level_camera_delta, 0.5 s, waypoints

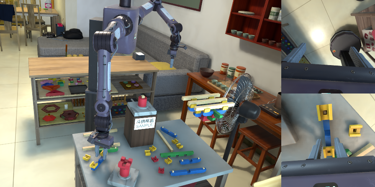R -119 813 1004, 0 100 0, -93 0 37, 31. L 305 564 1887, 0 100 0, -14 0 -99, 110. Base. Camera 854, 4 41 91, 99 -10 0

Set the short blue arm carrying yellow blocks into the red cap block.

R500516500499500501469 L500500500500500500500 B500500500
